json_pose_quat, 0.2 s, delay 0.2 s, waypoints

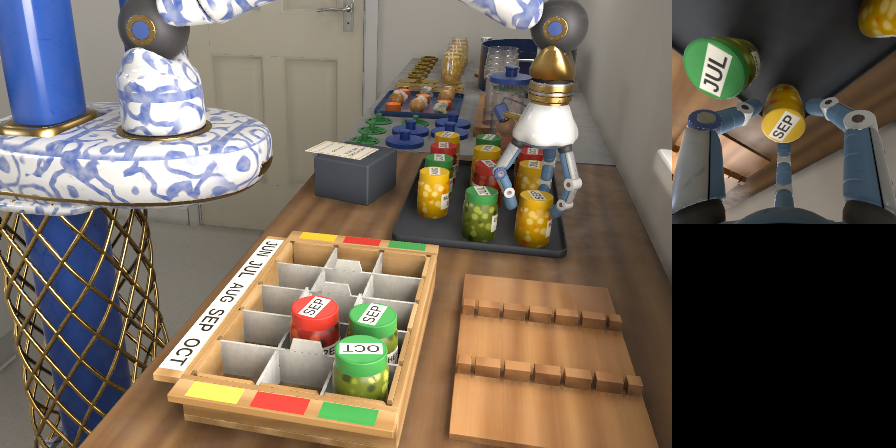R 681 -37 71, 0 0 -100, 96 26 0, 58, tips 0 -37 147, 32 18 147, -32 18 146. Base. Camera 612 -1012 427, -22 89 -39, 97 24 0
{"arm": {"position": [0.681, -0.037, 0.071], "rotation": [0.000, 0.607, 0.795, -0.002], "gripper": 0.058, "thumb": [0.000, -0.037, 0.147], "index": [0.032, 0.018, 0.147], "middle": [-0.032, 0.018, 0.146]}, "base": [0.000, 0.000, 0.000]}

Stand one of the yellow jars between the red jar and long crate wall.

{"arm": {"position": [0.681, -0.037, 0.072], "gripper": 0.043, "thumb": [0.000, -0.028, 0.147], "index": [0.025, 0.015, 0.147], "middle": [-0.025, 0.015, 0.146]}, "base": [0.000, -0.001, 0.000]}
